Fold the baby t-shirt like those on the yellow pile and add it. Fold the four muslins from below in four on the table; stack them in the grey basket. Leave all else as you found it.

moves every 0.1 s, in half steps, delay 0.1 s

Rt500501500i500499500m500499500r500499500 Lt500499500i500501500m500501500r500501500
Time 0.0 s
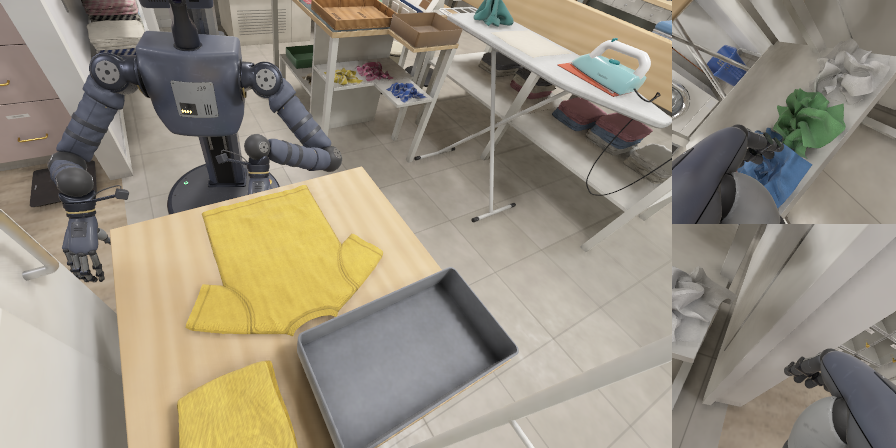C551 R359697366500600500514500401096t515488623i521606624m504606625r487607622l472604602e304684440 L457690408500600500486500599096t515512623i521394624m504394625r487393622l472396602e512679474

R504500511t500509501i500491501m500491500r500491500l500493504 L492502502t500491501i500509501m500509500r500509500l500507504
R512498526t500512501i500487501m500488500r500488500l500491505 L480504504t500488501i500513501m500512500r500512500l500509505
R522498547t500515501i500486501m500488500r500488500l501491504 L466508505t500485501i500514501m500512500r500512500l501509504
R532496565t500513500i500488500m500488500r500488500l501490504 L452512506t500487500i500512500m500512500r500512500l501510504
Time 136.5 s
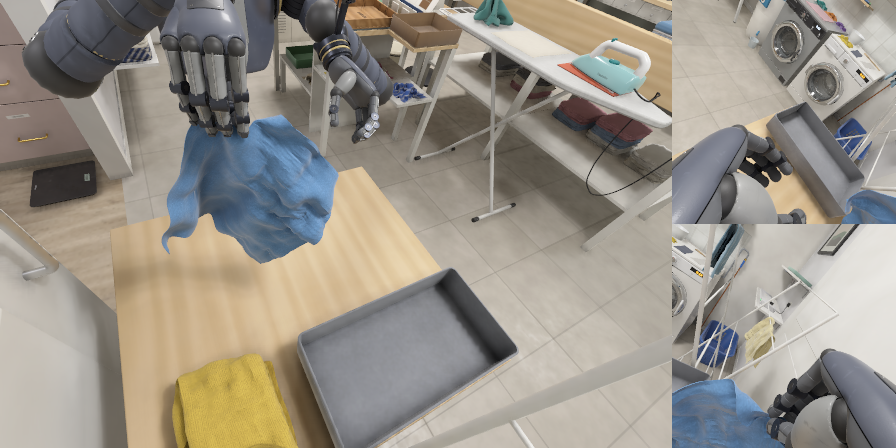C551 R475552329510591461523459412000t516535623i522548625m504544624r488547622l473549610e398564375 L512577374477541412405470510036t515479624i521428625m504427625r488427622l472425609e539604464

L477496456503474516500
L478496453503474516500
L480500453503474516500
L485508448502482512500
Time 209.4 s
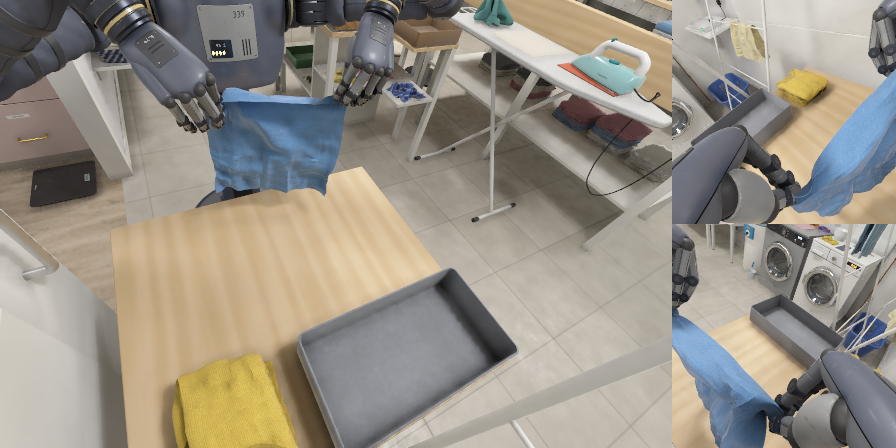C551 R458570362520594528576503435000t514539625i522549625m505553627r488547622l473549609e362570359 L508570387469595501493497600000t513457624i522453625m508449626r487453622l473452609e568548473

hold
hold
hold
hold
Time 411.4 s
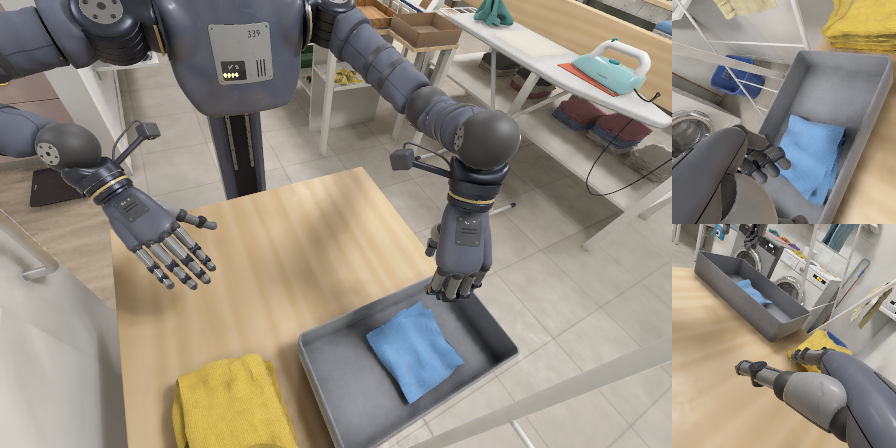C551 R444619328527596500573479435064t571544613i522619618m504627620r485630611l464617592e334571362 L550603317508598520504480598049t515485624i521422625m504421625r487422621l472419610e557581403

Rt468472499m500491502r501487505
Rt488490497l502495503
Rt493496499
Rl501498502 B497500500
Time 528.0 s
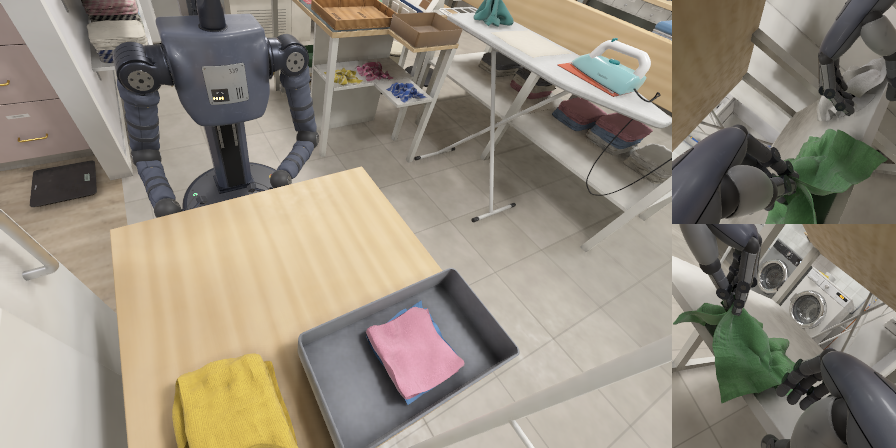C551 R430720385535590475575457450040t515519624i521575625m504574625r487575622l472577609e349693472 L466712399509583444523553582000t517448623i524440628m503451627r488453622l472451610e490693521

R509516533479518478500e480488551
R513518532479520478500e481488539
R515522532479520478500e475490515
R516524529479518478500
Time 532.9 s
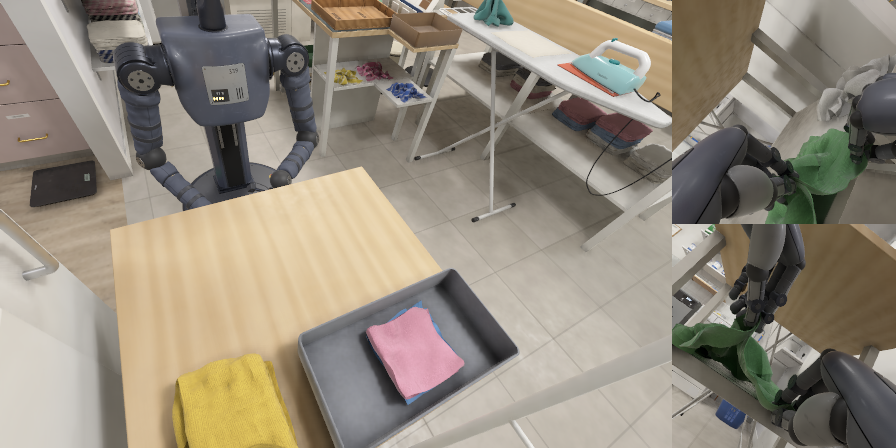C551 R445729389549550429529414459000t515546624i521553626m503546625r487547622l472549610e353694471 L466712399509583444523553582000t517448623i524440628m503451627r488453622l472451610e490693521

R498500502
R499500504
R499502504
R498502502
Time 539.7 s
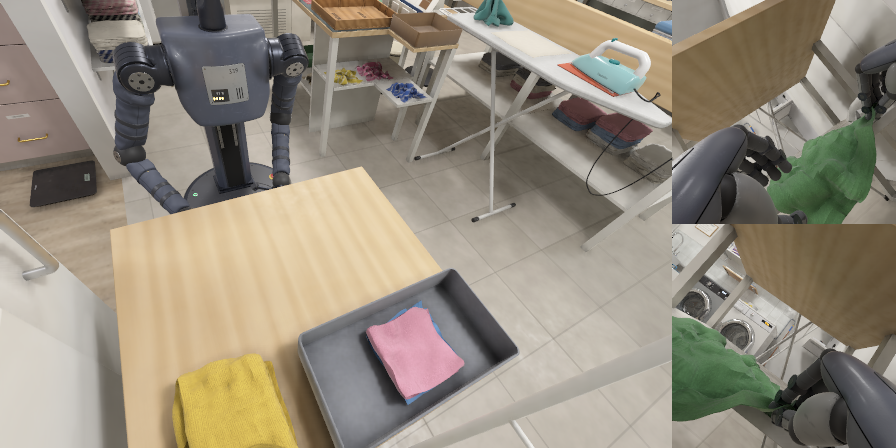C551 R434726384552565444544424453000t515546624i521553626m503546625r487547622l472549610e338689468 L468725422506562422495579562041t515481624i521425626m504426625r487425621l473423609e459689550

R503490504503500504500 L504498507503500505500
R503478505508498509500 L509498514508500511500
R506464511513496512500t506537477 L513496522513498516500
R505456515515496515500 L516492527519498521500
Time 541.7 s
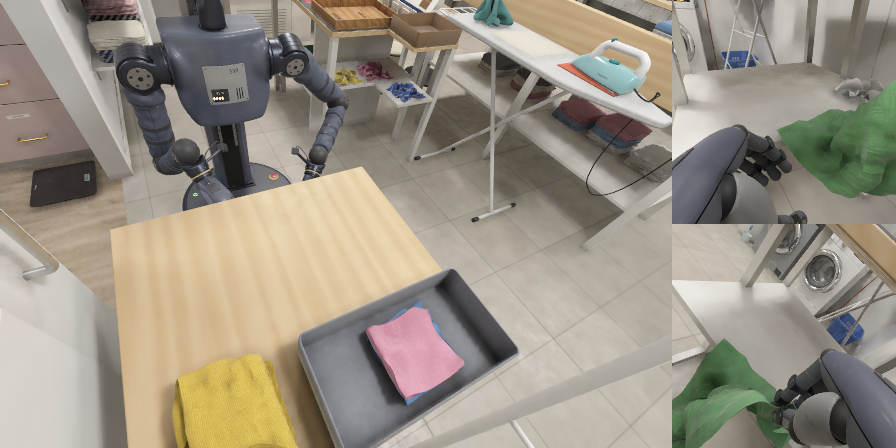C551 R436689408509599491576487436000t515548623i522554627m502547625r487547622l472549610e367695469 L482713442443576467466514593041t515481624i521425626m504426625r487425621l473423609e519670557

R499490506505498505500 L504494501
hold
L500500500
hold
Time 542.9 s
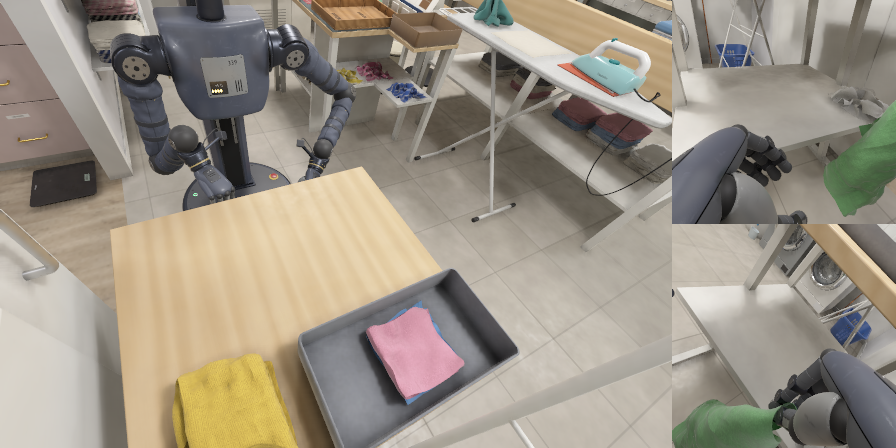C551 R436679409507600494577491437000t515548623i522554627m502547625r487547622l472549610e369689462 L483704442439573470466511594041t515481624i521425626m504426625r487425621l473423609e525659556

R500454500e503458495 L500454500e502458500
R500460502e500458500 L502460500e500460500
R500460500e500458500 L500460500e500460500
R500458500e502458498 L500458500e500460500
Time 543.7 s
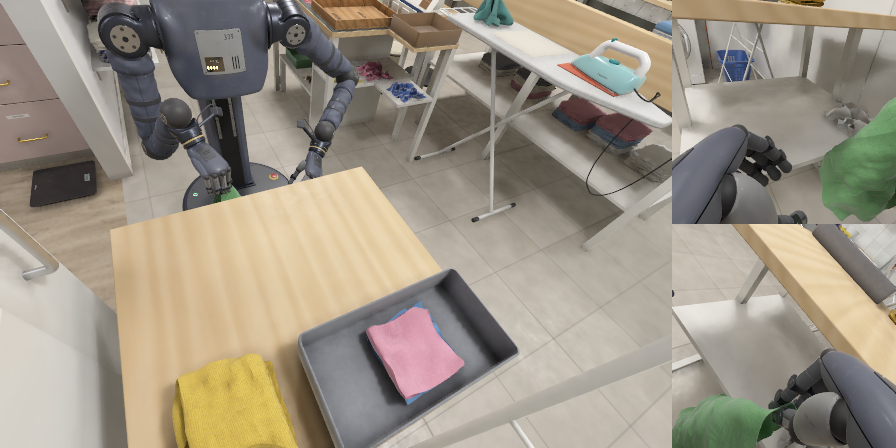C551 R436660409507600494577491437000t515548623i522554627m502547625r487547622l472549610e369671461 L482685443439573470466511594041t515481624i521425626m504426625r487425621l473423609e525641556

R500460500e500458500 L500460500e500460500
R500460500e498458500 L500462500e500460500
R498458500e500458500 L500458500e500458500
R498460500e500458500 L500458500e500458500
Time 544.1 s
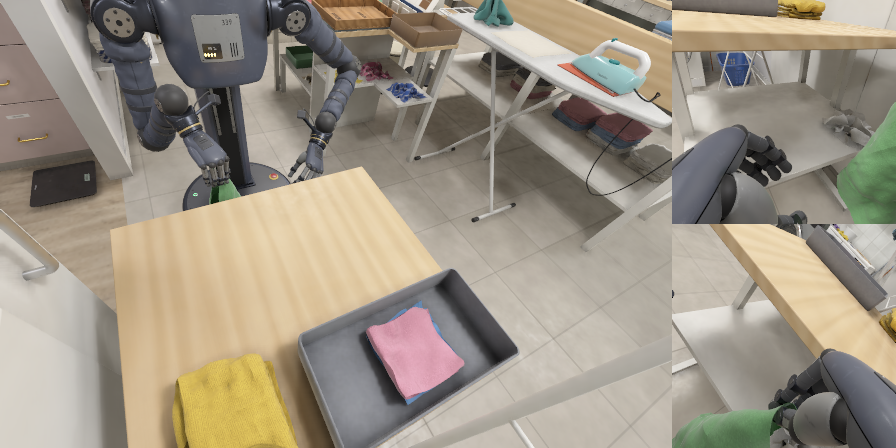C551 R436651409506600494577491437000t515548623i522554627m502547625r487547622l472549610e369662461 L482677442439573470466511594041t515481624i521425626m504426625r487425621l473423609e525632556

R500460500e500460500 L500460500e500460500
R500460500e500460500 L500460500e500460500
R500460500e502458500 L500460500e500460500
R500462500e498460502 L500462500e500460500
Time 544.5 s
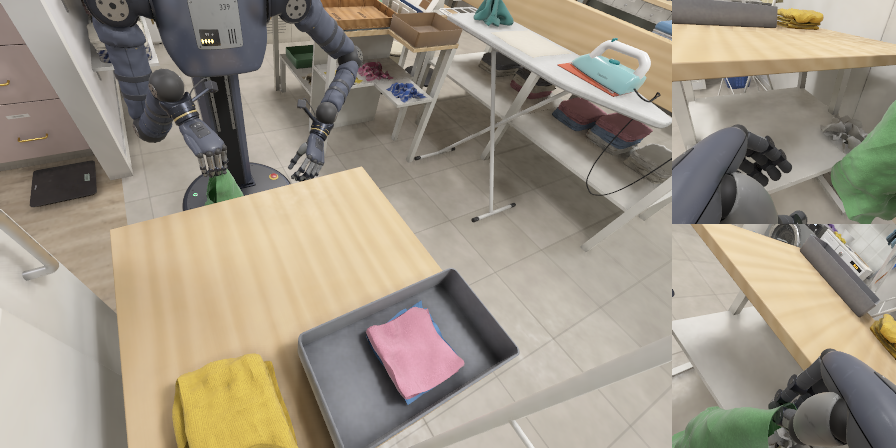C551 R436643409507600494577491437000t515548623i522554627m502547625r487547622l472549610e369654461 L483668442439573470466511594041t515481624i521425626m504426625r487425621l473423609e525624556

R500470500e495460507 L500470500e498462498
R500480500e491468508 L500478500e498470498
R500490500e495484505
hold
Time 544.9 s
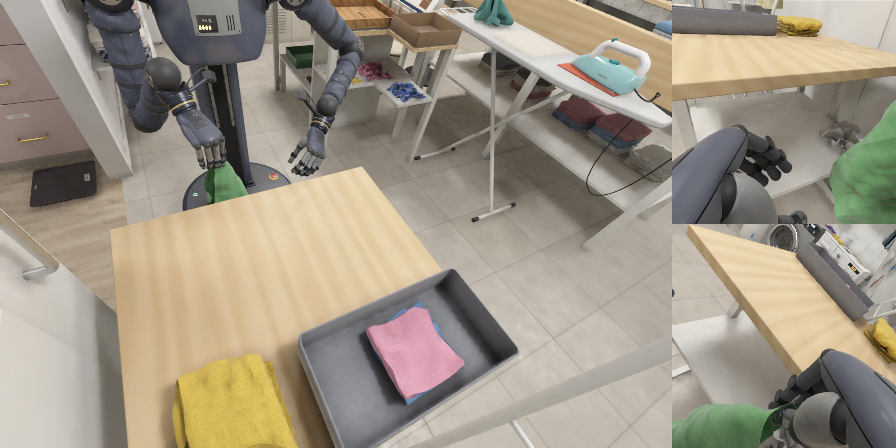C551 R436637409506600494577491437000t515548623i522554627m502547625r487547622l472549610e368645462 L483662442439573470466511594041t515481624i521425626m504426625r487425621l473423609e525616556

hold
hold
hold
hold
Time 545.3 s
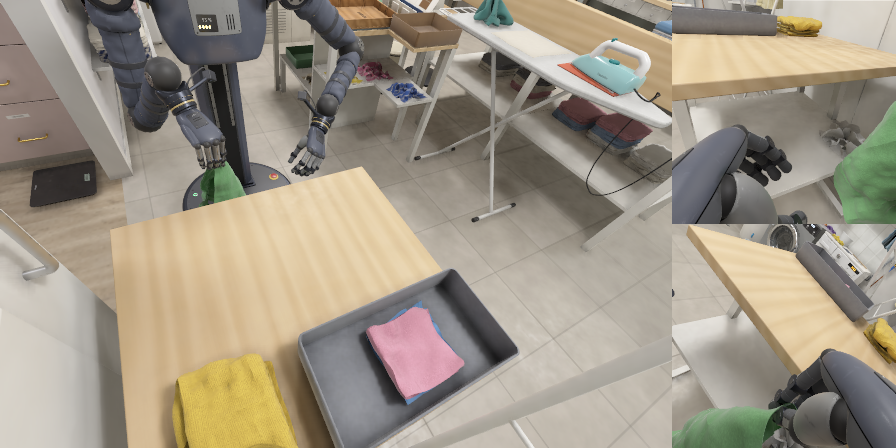C551 R436637409507600494577491437000t515548623i522554627m502547625r487547622l472549610e368645462 L483662442439573470466511594041t515481624i521425626m504426625r487425621l473423609e525615556

hold
hold
hold
hold
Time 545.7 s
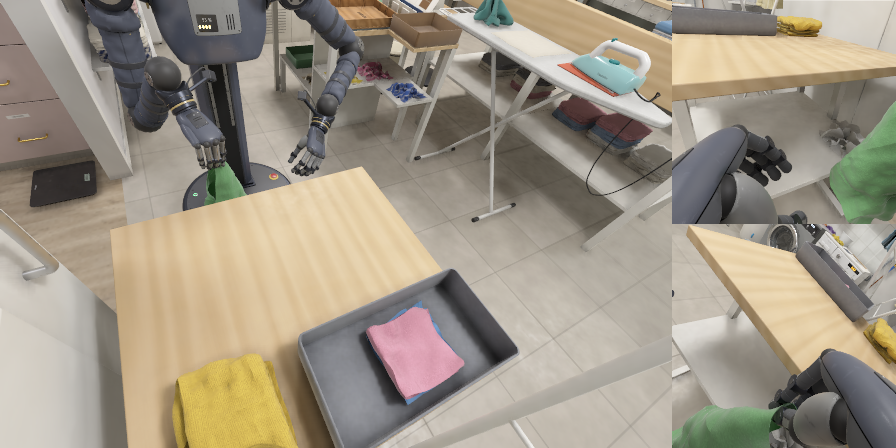C551 R436637409507600494577491437000t515548623i522554627m502547625r487547622l472549610e368645462 L483662442439573470466511594041t515481624i521425626m504426625r487425621l473423609e525615556

hold
hold
hold
hold
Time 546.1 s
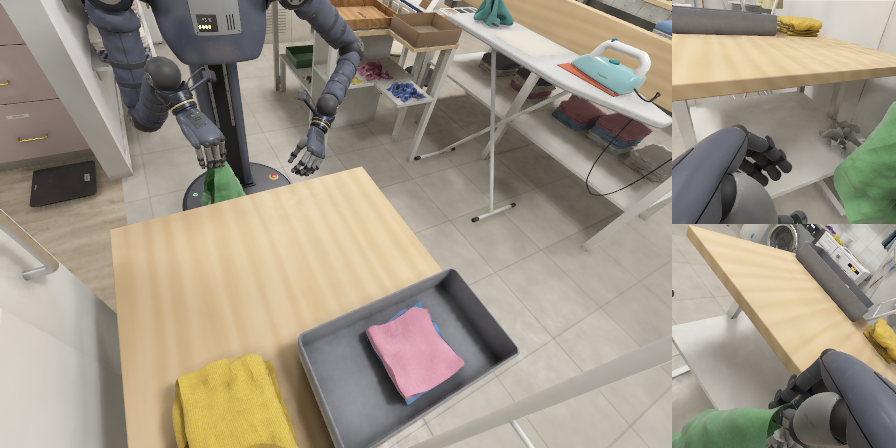C551 R436637409507600494577491437000t515548623i522554627m502547625r487547622l472549610e368645462 L483662442439573470466511594041t515481624i521425626m504426625r487425621l473423609e525615556

hold
hold
hold
hold
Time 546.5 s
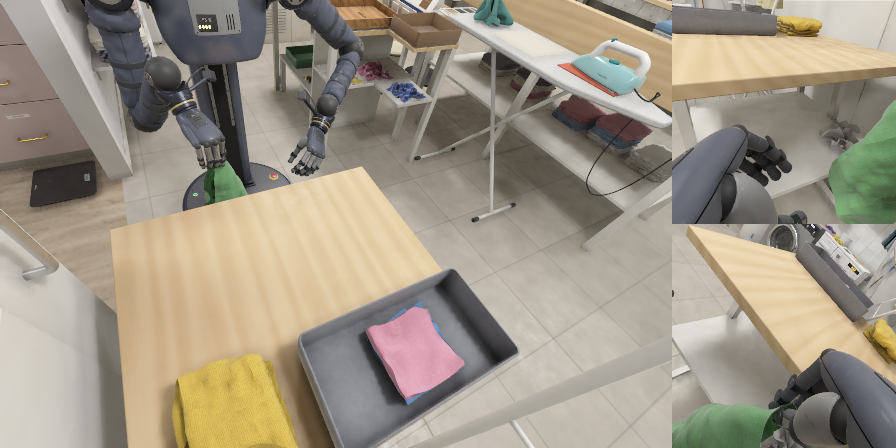C551 R436637409507600494577491437000t515548623i522554627m502547625r487547622l472549610e368645462 L483662442439573470466511594041t515481624i521425626m504426625r487425621l473423609e525615556

hold
hold
hold
hold
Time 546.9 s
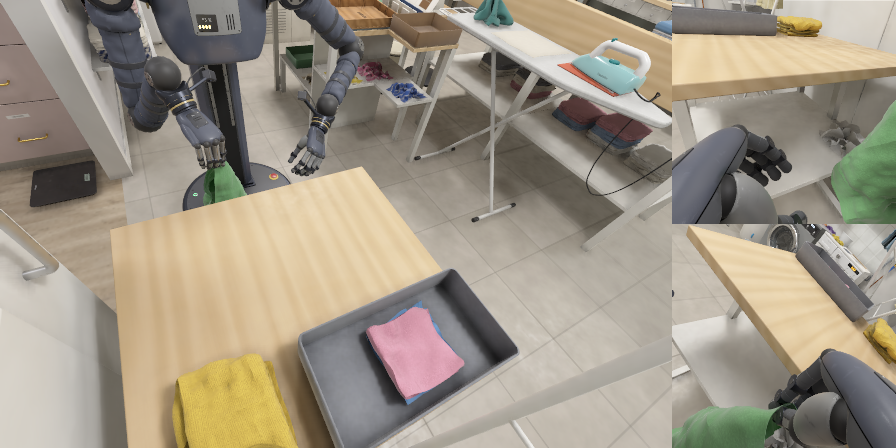C551 R436637409507600494577491437000t515548623i522554627m502547625r487547622l472549610e368645462 L483662442439573470466511594041t515481624i521425626m504426625r487425621l473423609e525615556

hold
hold
hold
hold
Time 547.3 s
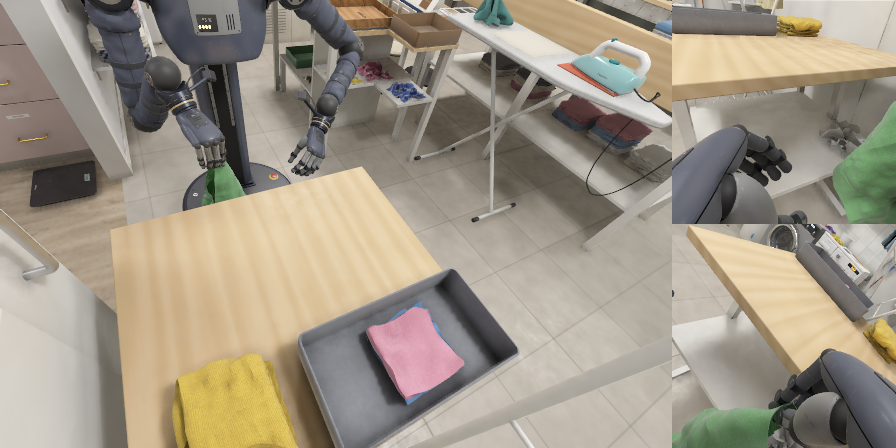C551 R436637409507600494577491437000t515548623i522554627m502547625r487547622l472549610e368645462 L483662442439573470466511594041t515481624i521425626m504426625r487425621l473423609e525615556

hold
hold
hold
hold
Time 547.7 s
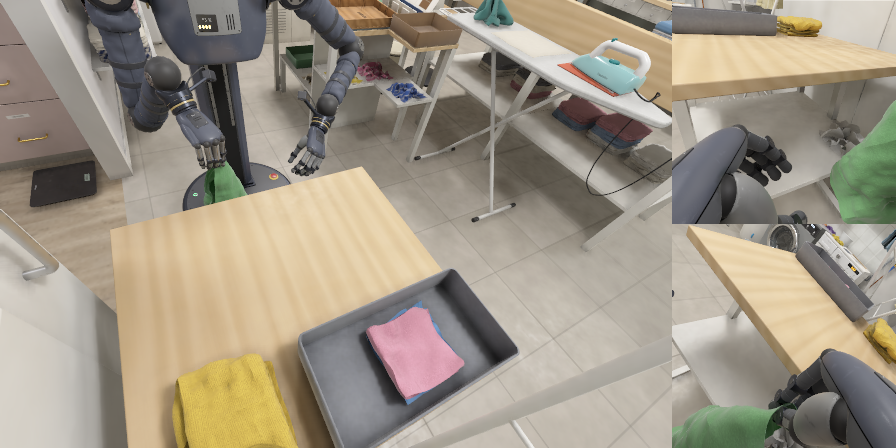C551 R436637409507600494577491437000t515548623i522554627m502547625r487547622l472549610e368645462 L483662442439573470466511594041t515481624i521425626m504426625r487425621l473423609e525615556

hold
hold
hold
R498496500500494502500e491498486 L498502500500500502500t500497500i500504500m500503500r500503500l500503500
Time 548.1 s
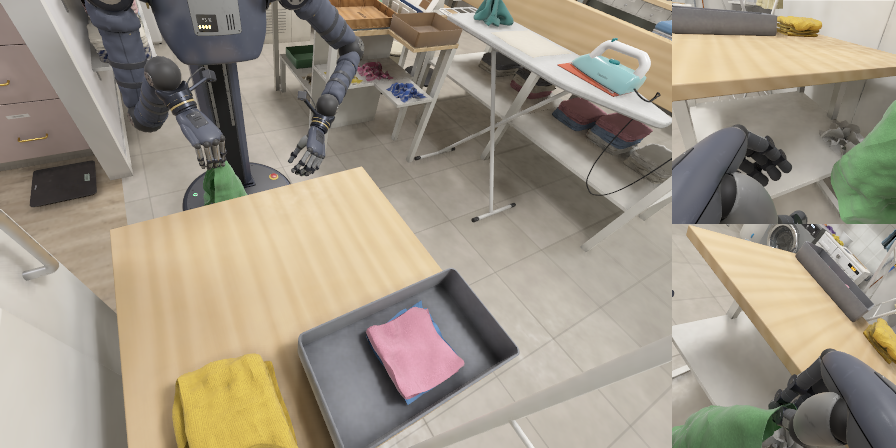C551 R436637409507600494577491437000t515548623i522554627m502547625r487547622l472549610e368645462 L483662442439573470466511594041t515481624i521425626m504426625r487425621l473423609e525615556

R498494502500486502500e479494468 L498504500t500495500m500501500r500505500l500505500
R498490502500476502500e467490450 L498508500501500504500t501482496i500510498m500504499
R498488502500468502500e459486439 L498510500501502504500t500496499i500503499m500501500
R496486501500466502500e458482437 L498510500501502504500t501487497i500509498m500505499
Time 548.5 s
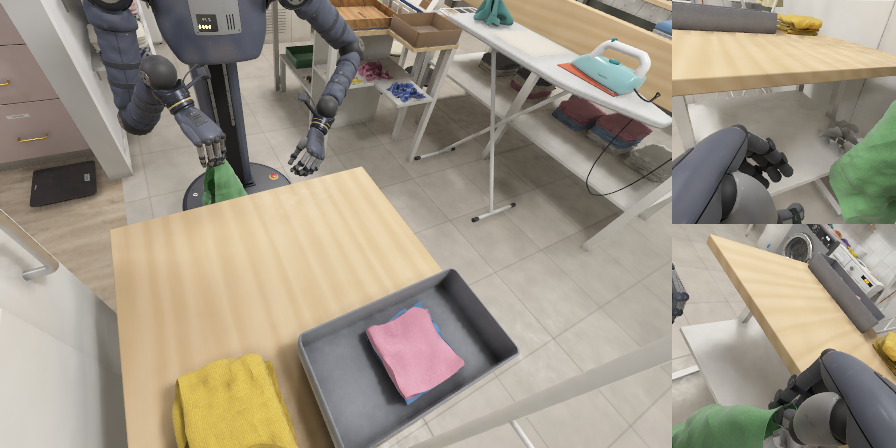C551 R435635410506600495585492447000t515548623i522554627m502547625r487547622l472549610e364644456 L482663443438572470466509594024t516470623i521433625m504429625r487430621l473428609e525615556

R496486503500466502500e471482447 L496510501501500506500t499507502i500497501m500502501
R496486503500466502500 L496510501499500506500t500499500i500501500m500501500
R499486504500464502500 L498510500499502506500t499509502i500495501m500499501
R498486502500466502500 L498510500t500505501
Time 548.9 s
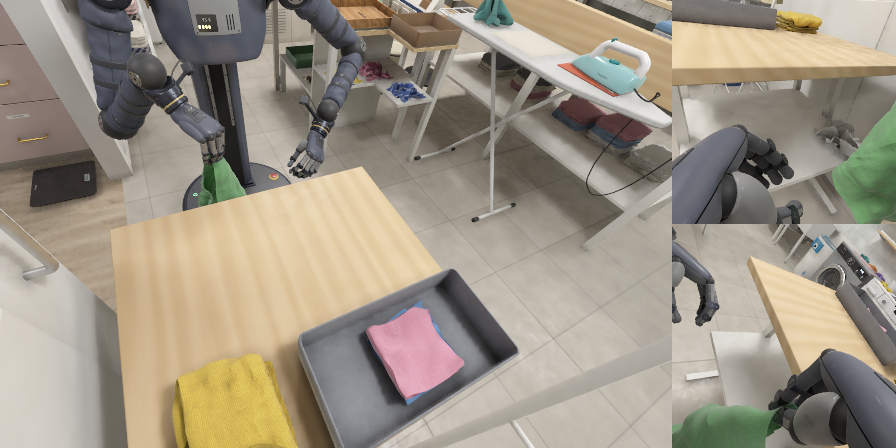C551 R435633410505600496594494467000t514548623i522554627m502547625r487547622l472549610e358640444 L481665443435570471466508594024t515471623i521433625m504431625r487430621l473428609e527615554

R498486502500466502500m503488493 L496512501501500504500
R496486503500466502500 L494510499501500506500
R496484503500466502500e490480459 L496510501501502506500
R498486502500466502500e480472451 L498512500499502506500
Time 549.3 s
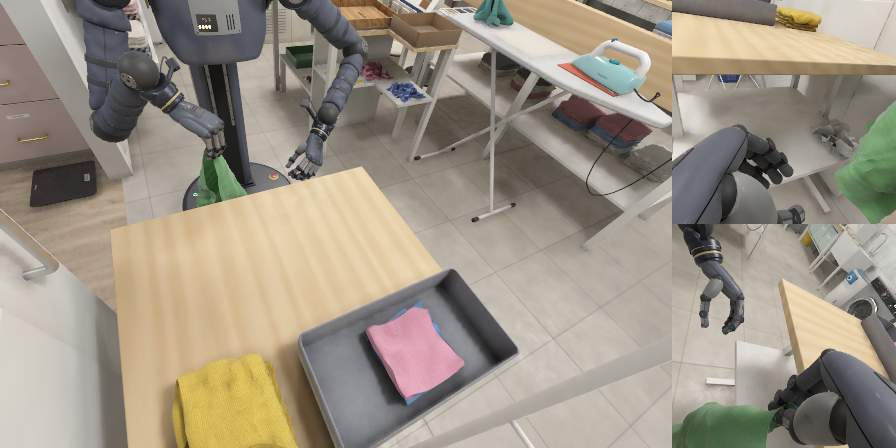C551 R434629411505600498600495496000t515548623i522553626m504548626r487547622l472549610e358637437 L480668443432567472467506594030t515475624i521431625m504430626r487430621l473428609e528614552

R498486502500464502500e475466448 L498512500499500506500
R498486502500466502500e479464449 L498510500501500504500
R498486502500466502500e489470457 L498510500501502504500
R497486505500466502500e494470460 L496510501499502506500
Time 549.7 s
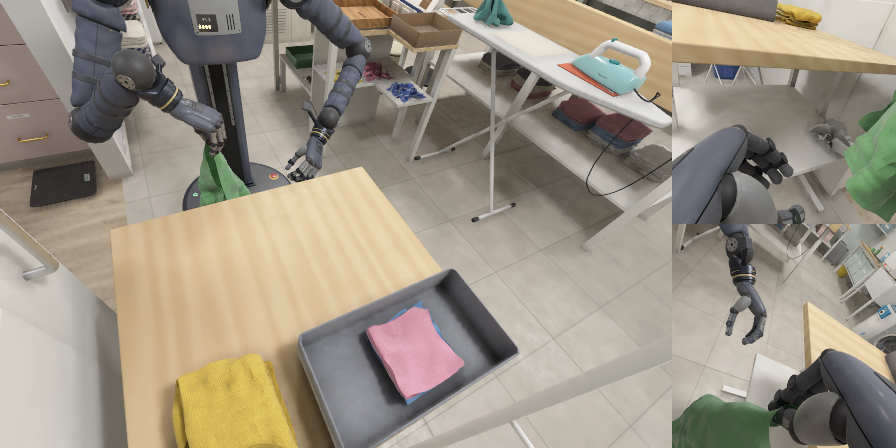C551 R434626412503600498598497521000t515548623i522553626m504547625r487547622l472549610e353630426 L480670443429565472467505594030t515475624i521431625m504430626r487430621l473428609e531613550

R498486502500466502500e492468461 L498510500
R498486502502466502500e499470464 L496510501501500506500
R497486505502466502500e501470465 L494510501501502506500
R497486505500466502500e499466464 L498512500501502504500
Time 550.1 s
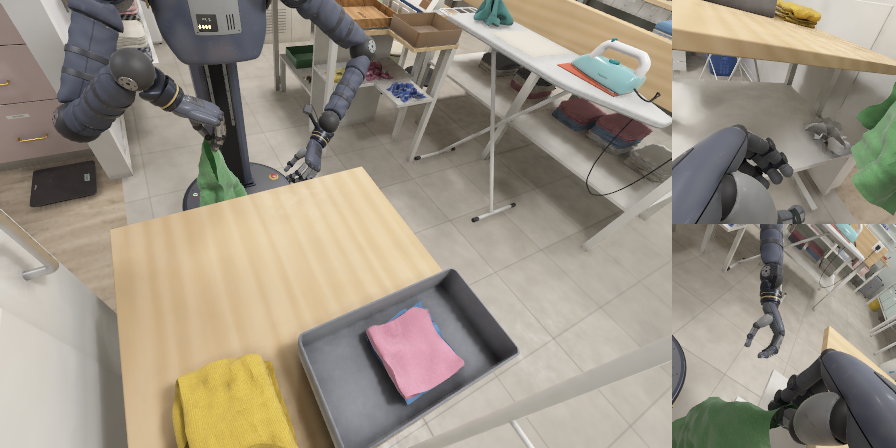C551 R433623413502600500589498546000t515549623i522553626m504547625r487547622l472549610e353623418 L479672443426561473468504595030t515475624i521431625m504430626r487430621l473428609e534610546

R498486502500466502500e498462462 L498512500501500504500
R498486502500466502500e501460463 L496510501501500506500
R498486502500466502500e503462467 L498510500499500506500
R498488502500474502500e503468473 L500508500
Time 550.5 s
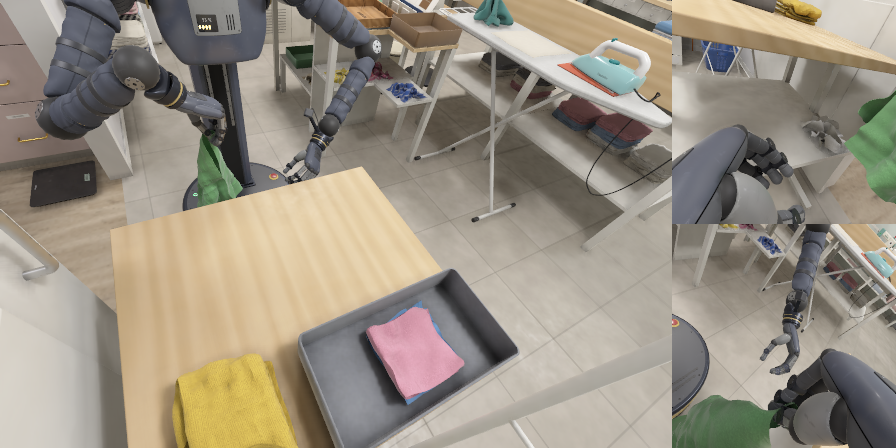C551 R433620413500600500575500567000t515549623i522553626m504547625r487547622l472549610e353616410 L478674443424559473468502595030t515475624i521431625m504430626r487430621l473428609e538608540

R500492502500482500500e503478483 L498506502500502502500
R498496502500490500500e500490492 L498502502
R498498500
hold
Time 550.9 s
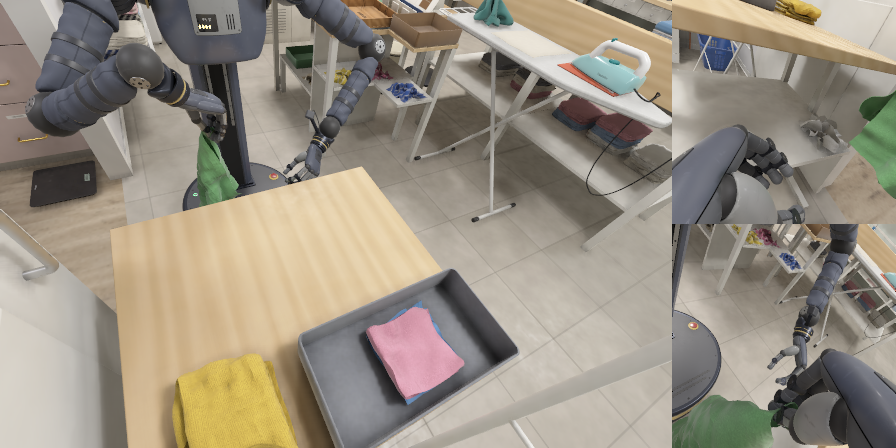C551 R433619414500600500566500575000t515549623i523553626m504547625r487547622l472549610e353610406 L478676443423558474469502595030t515475624i521431625m504430626r487430621l473428609e541605536

hold
hold
hold
hold
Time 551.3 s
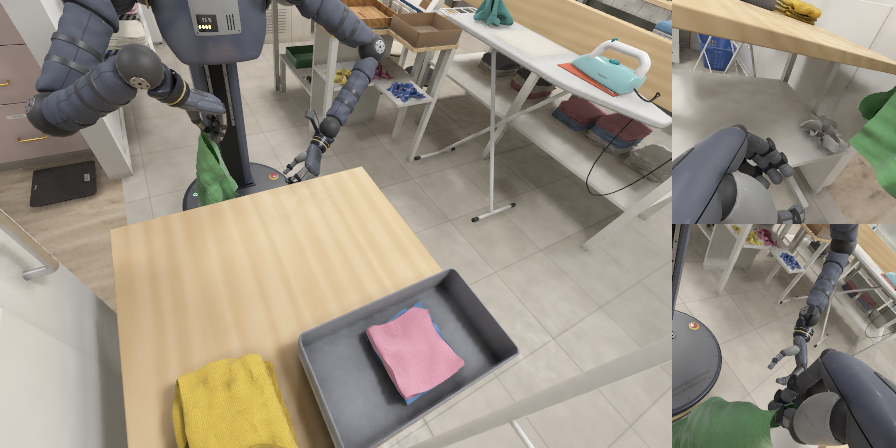C551 R433619414500600500566500575000t515549623i523553626m504547625r487547622l472549610e353610405 L478675443423558474469502595030t515475624i521431625m504430626r487430621l473428609e541605536

hold
hold
hold
hold
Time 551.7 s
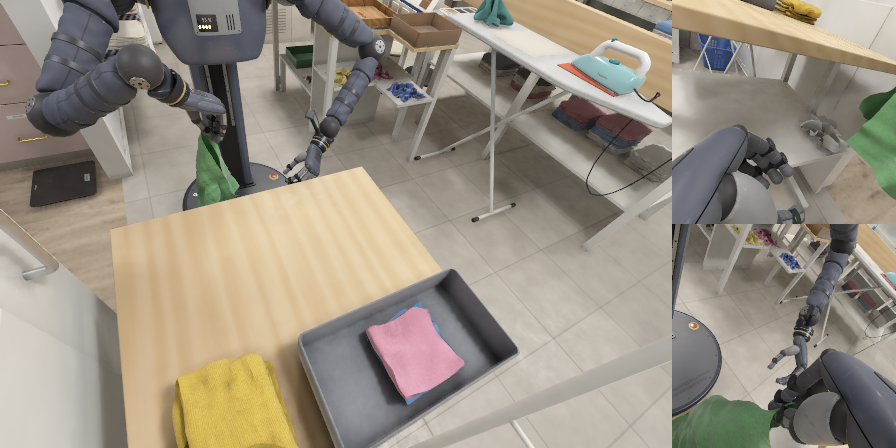C551 R433619414500600500566500575000t515549623i523554626m504547625r487547622l472549610e353610406 L478675443423558474469502595030t515475624i521431625m504430626r487430621l473428609e541605536

hold
R500500500
hold
hold
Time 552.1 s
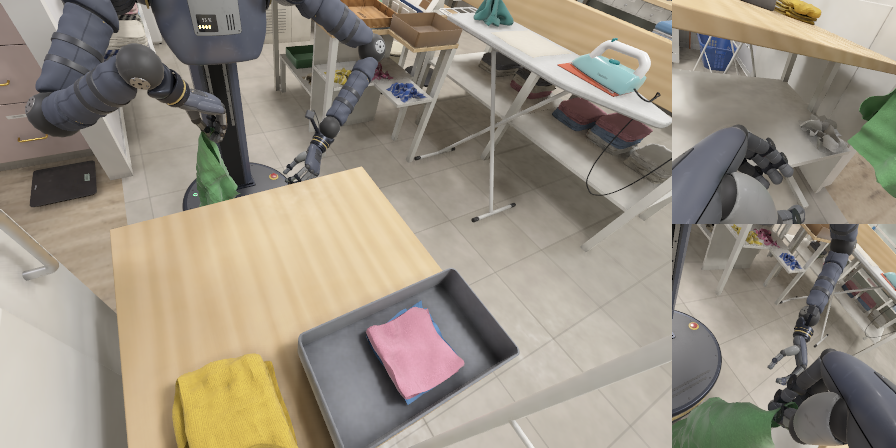C551 R433619413500600500566500575000t515549623i523554627m504547625r487547622l472549610e353610406 L478675443423558474469502595030t515475624i521431625m504430626r487430621l473428609e541605536

hold
hold
hold
hold
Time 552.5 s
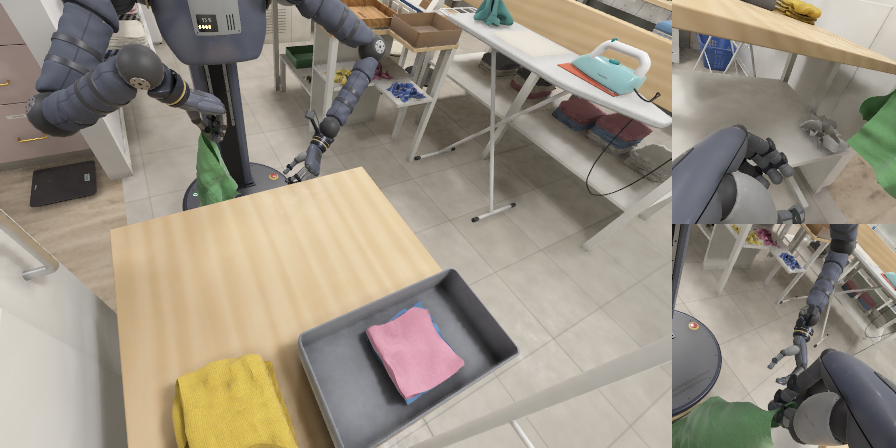C551 R433619413500600500566500575000t515549623i523554627m504547625r487547622l472549610e353610406 L478675443423558474469502595030t515475624i521431625m504430626r487430621l473428609e541605536

hold
hold
hold
hold
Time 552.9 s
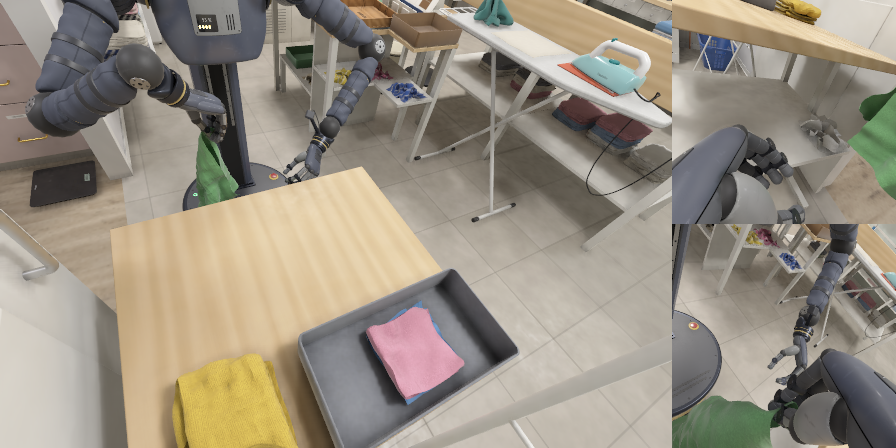C551 R433619413500600500566500575000t515549623i523554627m504547625r487547622l472549610e353610406 L478675443423558474469502595030t515475624i521431625m504430626r487430621l473428609e541605536

hold
hold
hold
hold
